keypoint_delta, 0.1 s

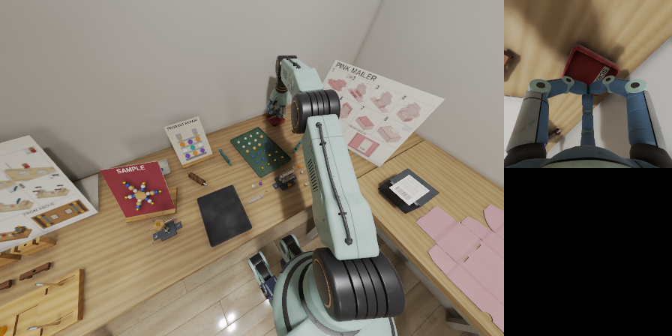R 130 564 740, -2 99 12, -50 -11 86, 7, tips 0 -11 131, 10 6 131, -10 5 131. Base. Head -28 55. Camera 605, 0 82 57, 100 0 0

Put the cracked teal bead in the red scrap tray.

R498507501496498507503500495t500511492i485491487m515491487
